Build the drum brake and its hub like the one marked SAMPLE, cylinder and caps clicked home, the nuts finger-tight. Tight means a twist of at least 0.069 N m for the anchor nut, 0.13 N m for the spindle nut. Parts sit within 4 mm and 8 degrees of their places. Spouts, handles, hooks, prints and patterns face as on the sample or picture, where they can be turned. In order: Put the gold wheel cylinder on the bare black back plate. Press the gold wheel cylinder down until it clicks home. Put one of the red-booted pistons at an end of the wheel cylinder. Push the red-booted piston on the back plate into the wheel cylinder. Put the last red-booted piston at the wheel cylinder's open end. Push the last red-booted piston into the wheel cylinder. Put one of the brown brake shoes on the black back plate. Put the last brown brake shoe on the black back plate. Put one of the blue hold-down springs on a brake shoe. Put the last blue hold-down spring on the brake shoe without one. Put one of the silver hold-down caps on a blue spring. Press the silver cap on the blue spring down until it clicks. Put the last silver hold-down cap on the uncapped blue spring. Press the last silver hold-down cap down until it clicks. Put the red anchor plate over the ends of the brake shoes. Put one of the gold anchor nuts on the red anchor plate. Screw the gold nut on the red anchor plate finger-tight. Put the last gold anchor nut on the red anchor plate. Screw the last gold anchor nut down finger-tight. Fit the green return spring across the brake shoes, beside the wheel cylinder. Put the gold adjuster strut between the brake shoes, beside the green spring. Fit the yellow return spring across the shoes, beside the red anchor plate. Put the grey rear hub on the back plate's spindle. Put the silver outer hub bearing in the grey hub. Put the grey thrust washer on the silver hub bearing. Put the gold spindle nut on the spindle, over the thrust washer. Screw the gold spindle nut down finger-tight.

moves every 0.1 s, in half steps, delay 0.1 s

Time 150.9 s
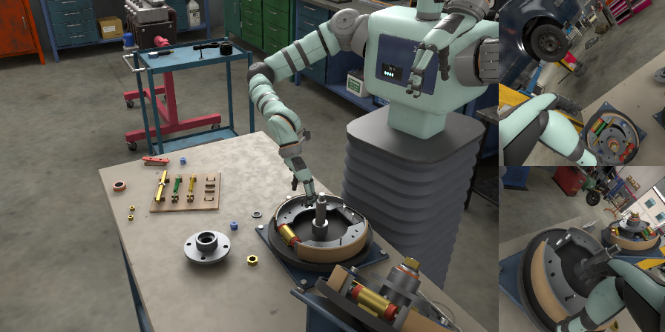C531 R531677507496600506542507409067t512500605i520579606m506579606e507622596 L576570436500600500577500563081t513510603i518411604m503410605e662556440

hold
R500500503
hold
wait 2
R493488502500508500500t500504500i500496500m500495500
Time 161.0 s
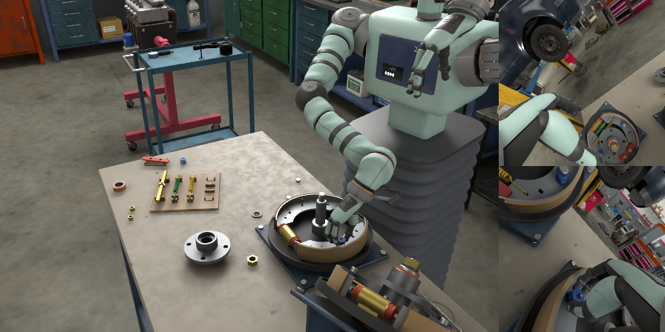C531 R551681465500600499409500458014t513526605i520553605m505553605e540618540 L576570436500600500577500563081t513510603i518411604m503410605e661556440

Rt500503499i500499499m500498499
Rt500499500i500501500m500501500
Rt500499500i500502500m500501500
Rt500499500i500502500m500502500
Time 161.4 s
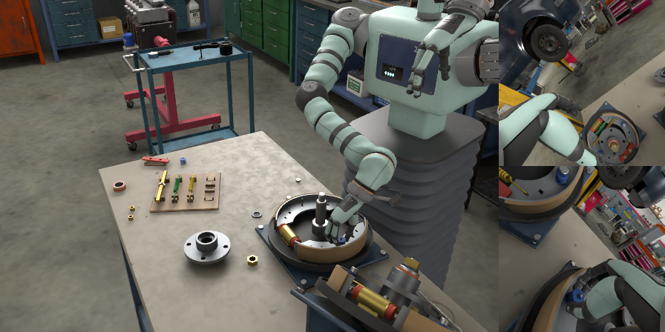C531 R551681465500600499409499458017t513524605i520554605m505554605e540618540 L576570436500600500577500563081t513510603i518411604m503410605e661556440

Rt500498500i500503500m500502500
Rt500494500i500505500m500506500
Rt500495500m500505500
Rt500497500m500503500
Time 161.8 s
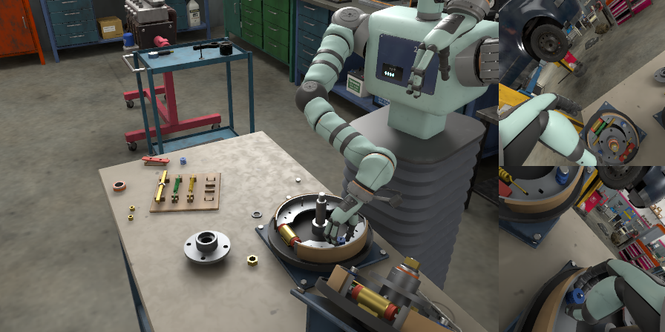C531 R551681465500600499409499458025t513520605i520558605m505558605e540618540 L576570436500600500577500563081t513510603i518411604m503410605e661556440

hold
R500494503
R500478503e495482494
R500458503e487464490
R499434504e480454490
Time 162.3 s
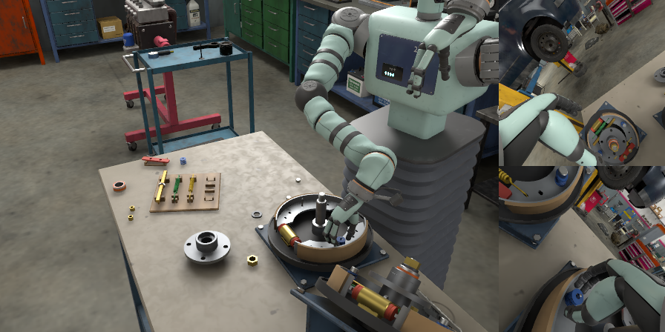C531 R551679465500600499409499458028t513519605i520559605m505560605e539617540 L576570436500600500577500563081t513510603i518411604m503410605e661556440

R498414509501502498500
R482412527501504498500
R463422547502506501500
R445444567502508501500
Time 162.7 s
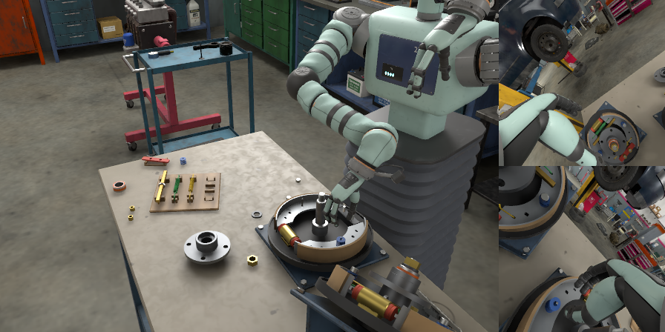C531 R550663467500600499409500459028t513519605i520559605m505560605e532607540 L576570436500600500578500563081t513510603i518411604m503410605e661556440

R437464578500510500500e433490560
R433480583500512500500e436500569
R431488583503512500500
R429496585503512500500
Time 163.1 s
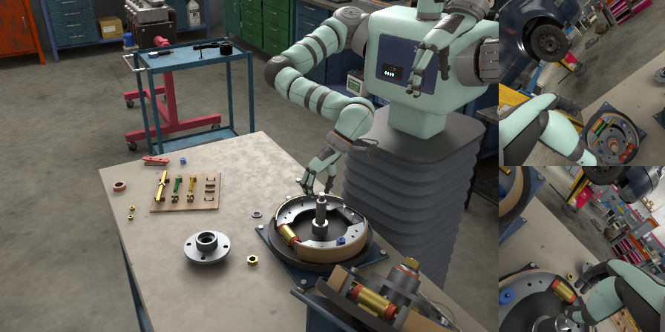C531 R537655482500600498406499465028t513519605i520559605m505560605e517603553 L576570436500600500578500563081t513510603i518411604m503410605e662556440

R431500586502514501500
R431504586502514501500
R431506586501512498500
R431508586501512498500
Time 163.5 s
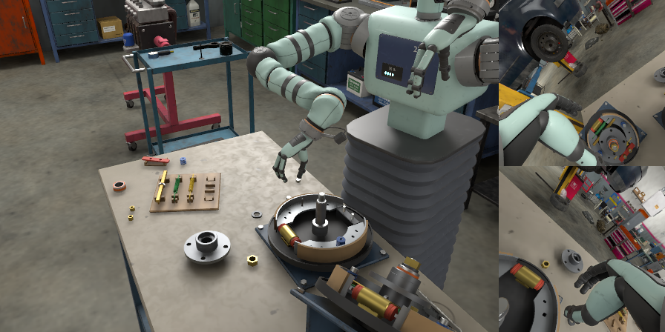C531 R521655500499600499403499474028t513519605i520559605m505560605e506602570 L576570436500600500577500563081t513510603i518411604m503410605e662556440

R431510583502512501500
R431510583502512501500
R433510583502512501500
R433512583500512500500
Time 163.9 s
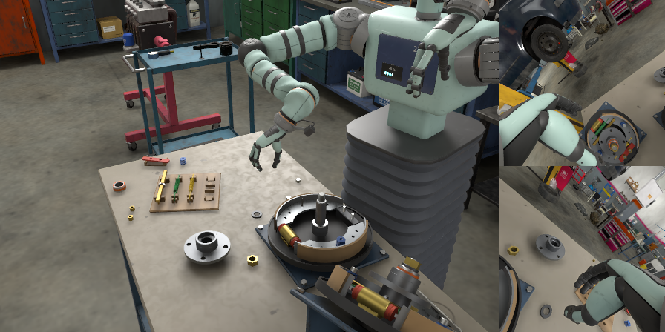C531 R508657515500600499402499482028t513519605i520559605m505560605e500601590 L576570436500600500578500563081t513510603i518411604m503410605e662556440

R432514581500512500500
R433514583502510501500
R433516583502510501500
R433516580500512500500
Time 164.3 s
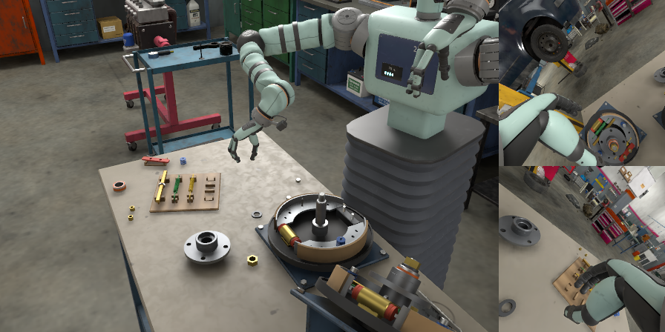C531 R491661536500600500400500491028t513519605i520559605m505560605e500599610 L576570436500600500578500563081t513510603i518411604m503410605e662556440

R433516580500512500500
R435518581502512501500
R436520579502512501500
R436520579500510500500
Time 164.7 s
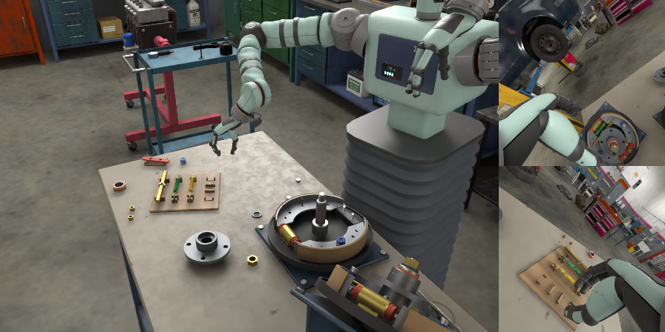C531 R476665553500600500400500500028t513519605i520559605m505560605e503597624 L576570436500600500578500563081t513510603i518411604m503410605e662556440

R436520579499510502500
R436520579499512502500
R434522578500512500500
R434524578502510501500
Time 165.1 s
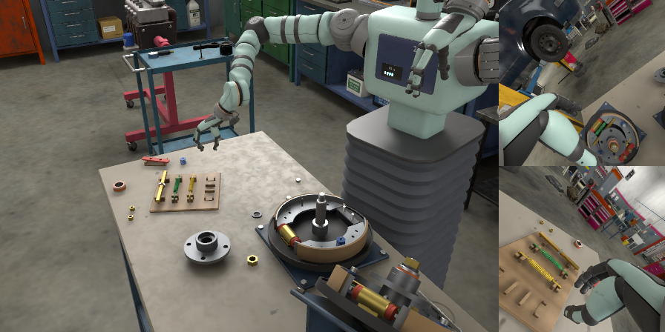C531 R463670568500600500400500507028t513519605i520559605m505560605e506595634 L576570436500600500577500563081t513510603i518411604m503410605e662556440

R436524579502510501500e506500512
R437526578499512502500e502504504
R439530575499512502500
R445536567502510501500
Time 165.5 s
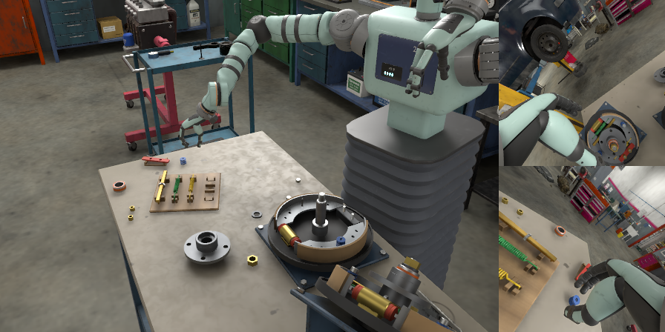C531 R446677588500600500401500517028t513519605i520559605m505560605e508595636 L576570436500600500577500563081t513510603i518411604m503410605e662556440

R458540553502508501500
R477538530
R494532508
R503518500
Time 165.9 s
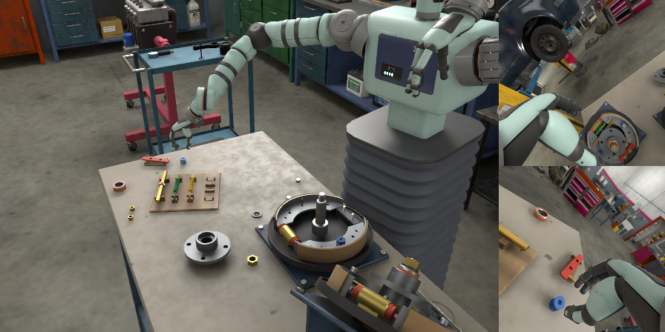C531 R436685599500600500402500522028t513519605i520559605m505560605e507601634 L576569436500600500577500563081t513510603i518411604m503410605e662556440

hold
hold
hold
hold
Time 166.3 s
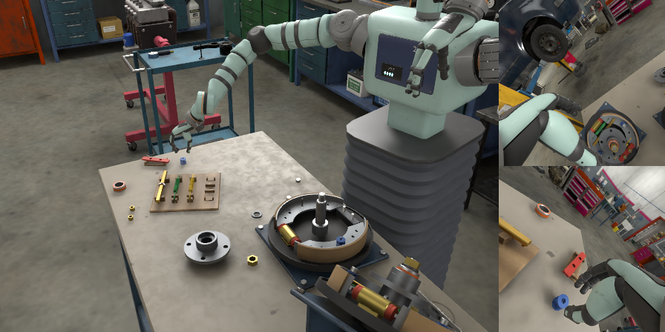C531 R436688599500600500402500522028t513519605i520559605m505560605e507603634 L576569436500600500577500563081t513510603i518411604m503410605e662556440

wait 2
R502496497
hold
R503496500
hold
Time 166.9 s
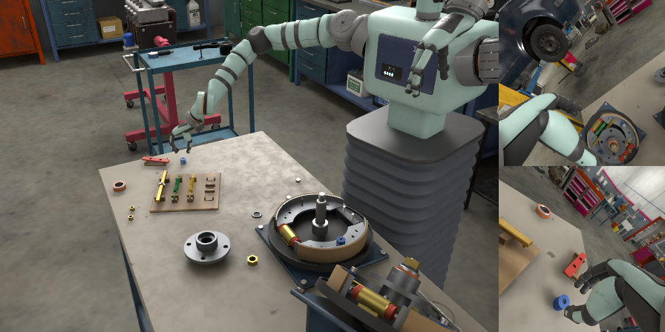C531 R436688599500600500402500522028t513519605i520559605m505560605e507603633 L576570436500600500577500563081t513510603i518411604m503410605e662556440

hold
Rt500496500i500504500m500504500
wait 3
R503502500
R503514500
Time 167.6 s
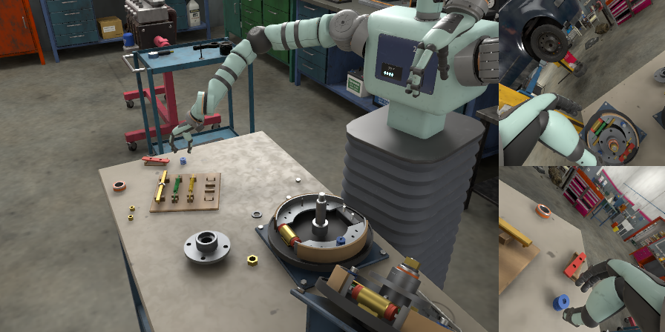C531 R436688599500600500402500522035t512515605i520563605m505564605e507603634 L576570436500600500577500563081t513510603i518411604m503410605e662556440

R500524500
R500528500
R502526501
R502522501
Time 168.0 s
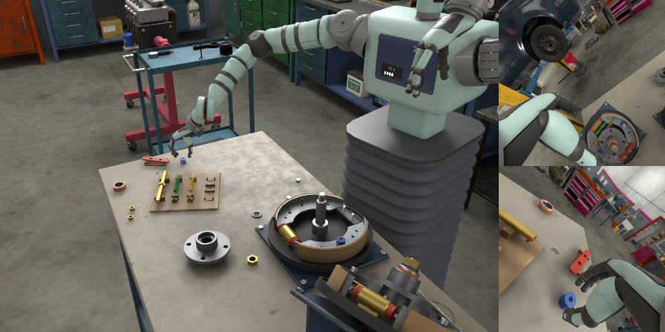C531 R436693599500600500402500522036t512515605i520563605m505564605e507607631 L576570436500600500577500563081t513510603i518411604m503410605e662556440

R503514500
hold
hold
hold
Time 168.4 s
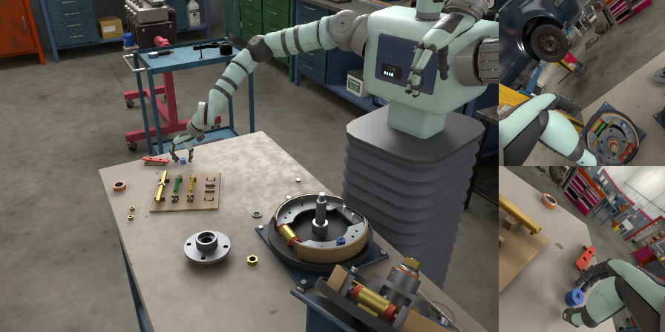C531 R436697599500600500402500522036t512515605i520563605m505564605e507609630 L576569436500600500577500563081t513510603i518411604m503410605e662556440

Rt500507500i500495500m500495500
hold
Rt500507500i500495500m500495500
Rt500506500i500495500m500495500
Rt500505500i500496500m500495500
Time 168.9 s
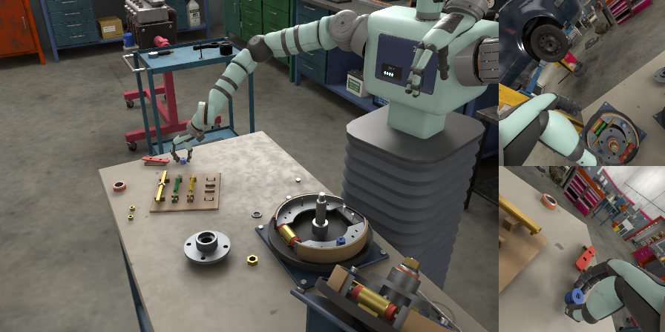C531 R436697599500600500402500522023t513522605i520558605m505558605e507609630 L576570436500600500577500563081t513510603i518411604m503410605e662556440

Rt500505500i500495500m500495500
Rt500505500i500495500m500495500
Rt500502500i499500500m500499500
R502498501t501506498i499499499m500498499
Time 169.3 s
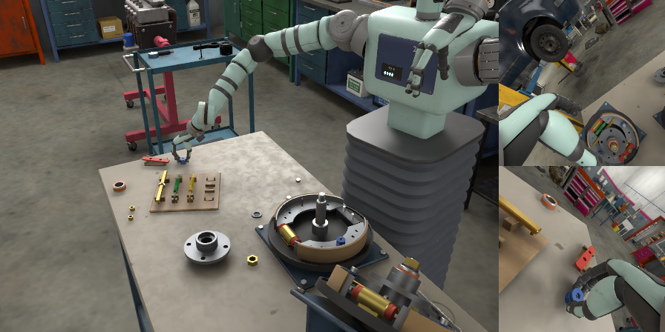C531 R436697599500600500402500522016t512525605i521554606m505554606e507609630 L576570436500600500577500563081t513510603i518411604m503410605e662556440

Rt501511497i499497499m500497498
Rt501512496i499495499m500495498
Rm500495498
Ri499493498m500494497
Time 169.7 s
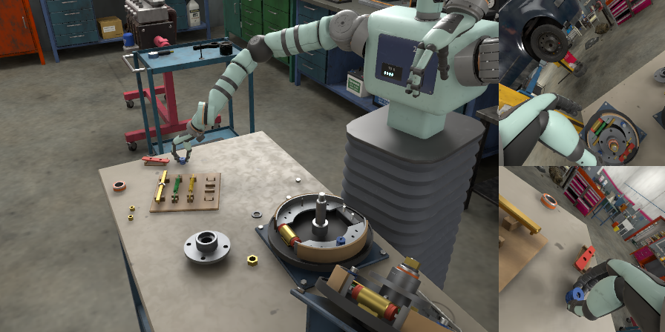C531 R436697599500600500402500522014t513527605i520555605m505554605e507609630 L576570436500600500577500563081t513510603i518411604m503410605e662556440

Rm500494498
hold
hold
R503478500
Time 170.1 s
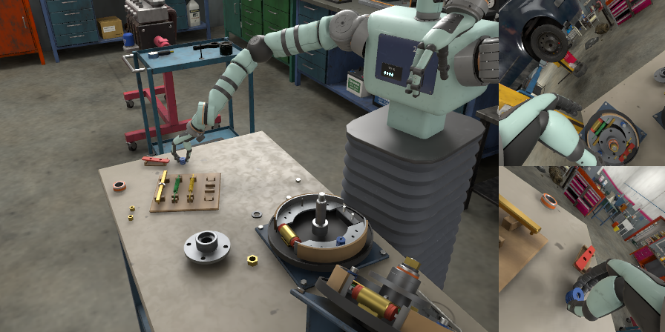C531 R436697599500600500402500522014t513527605i520554605m506554605e507609630 L576570436500600500577500563081t513510603i518411604m503410605e662556440

R505460496
R527452478500494500500
R551450455500486500500e500460520
R564456441500482500500e501464516
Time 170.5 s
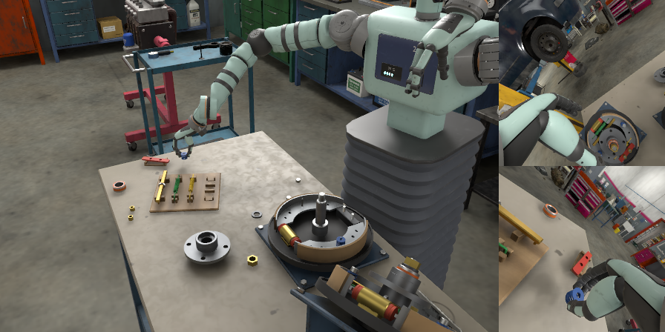C531 R440690595499600500402499519014t513527604i520554605m506554605e508605633 L576569436500600500577500563081t513510603i518411604m503410605e662556440

R573464432500480500500
R577470427498480499500
R577472427498480499500
R578474426501480498500
